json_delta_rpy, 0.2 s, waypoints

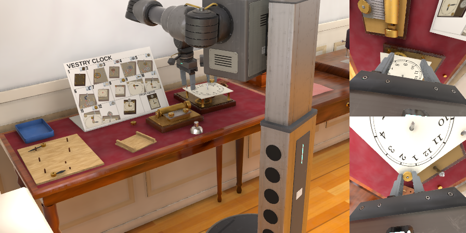R 422 -255 91, 0 -1 -100, 74 67 0, 24. L 414 -69 120, -1 -6 -100, 93 -36 1, 70. Base. Camera -760 1301 738, 62 -68 -39, -75 -66 -5

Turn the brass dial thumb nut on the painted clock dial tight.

{"right": {"position": {"x": 0.1, "y": 0.6, "z": -0.2}, "rotation": {"roll": 0.1, "pitch": -0.5, "yaw": -28.4}, "grip": 0.00}, "left": {"position": {"x": -0.1, "y": -0.1, "z": -0.1}}}
